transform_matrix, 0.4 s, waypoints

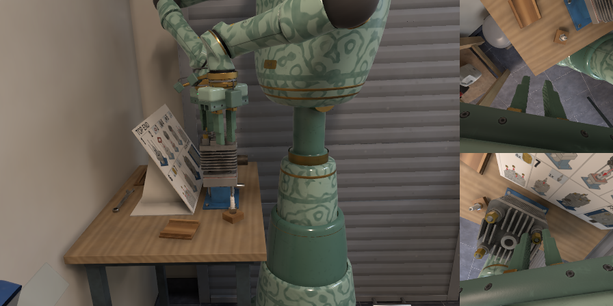R 276 -156 231, 0 -1 -100, 19 -98 1, 20. L 352 127 271, 0 0 -100, -97 -24 0, 22. Base. Camera 692 831 485, -42 -85 -31, -89 46 -4
right matrix: 0.983 0.185 0.005 0.276 0.185 -0.983 -0.007 -0.156 0.003 0.007 -1.000 0.231; gripper: 0.020
left matrix: 0.244 -0.970 -0.001 0.352 -0.970 -0.244 -0.002 0.127 0.002 0.002 -1.000 0.271; gripper: 0.022
base: 0.000 0.000 0.000

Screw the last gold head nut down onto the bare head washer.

right matrix: 0.983 0.181 0.005 0.276 0.181 -0.983 -0.007 -0.156 0.003 0.008 -1.000 0.231; gripper: 0.009
left matrix: 0.240 -0.971 0.005 0.352 -0.971 -0.240 -0.008 0.127 0.009 -0.003 -1.000 0.272
base: 0.000 0.000 0.001
